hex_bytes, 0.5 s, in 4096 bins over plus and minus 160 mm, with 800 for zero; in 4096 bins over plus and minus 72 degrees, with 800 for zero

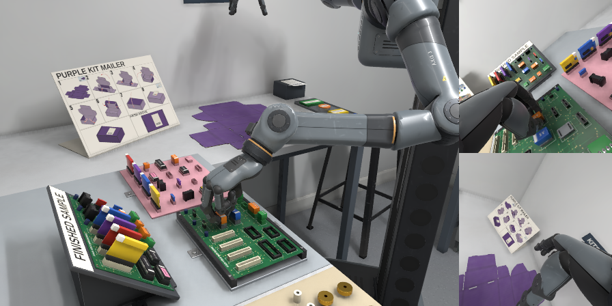R 66 103 1464, 0 100 0, -96 0 28, 96, tips 17 -13 122, 29 106 123, 6 107 125, -18 107 121. L -19 442 688, -9 100 -3, 88 9 47, 6, tips 17 -35 122, 25 -58 124, 6 -58 124, -14 -43 57. Base. Camera 1342, 0 41 91, 100 0 0

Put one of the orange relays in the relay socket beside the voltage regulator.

8008008008008008000008008008008008008008008008008008008008067F9802800800800FFF8008008008008008008008008008008007F1800800800
